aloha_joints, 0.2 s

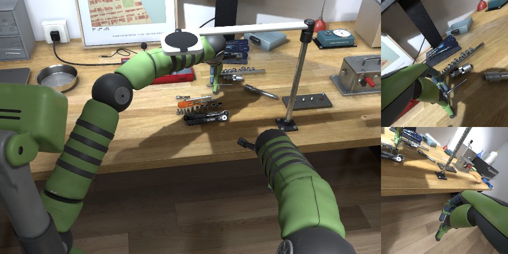R joints -19 8 7 118 -56 39 58, 550 -125 824, 0 0 -100, 100 0 0, 26, tips 15 21 147, 23 61 144, 6 61 143. L joints -8 46 1 54 -51 61 57, 834 266 819, 0 0 -100, -81 -58 1, 44, tips 15 -13 146, 23 -71 144, 6 -73 143. Torso joints 168. Camera -140 -351 1628, 60 45 -66, 60 -80 0
[-0.140, 0.797, 0.023, 0.943, -0.891, 1.061, 0.993, 0.37, 0.015, -0.013, 0.146, 0.023, -0.071, 0.144, 0.006, -0.073, 0.143, -0.327, 0.142, 0.114, 2.052, -0.971, 0.676, 1.019, 0.22, 0.015, 0.021, 0.147, 0.023, 0.061, 0.144, 0.006, 0.061, 0.143, 0.168]

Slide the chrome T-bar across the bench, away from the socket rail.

[-0.178, 0.830, -0.020, 0.894, -0.893, 1.153, 1.109, 0.34, 0.015, -0.016, 0.146, 0.023, -0.074, 0.144, 0.006, -0.069, 0.143, -0.327, 0.142, 0.114, 2.052, -0.970, 0.676, 1.019, 0.22, 0.015, 0.020, 0.147, 0.023, 0.061, 0.144, 0.006, 0.062, 0.144, 0.168]
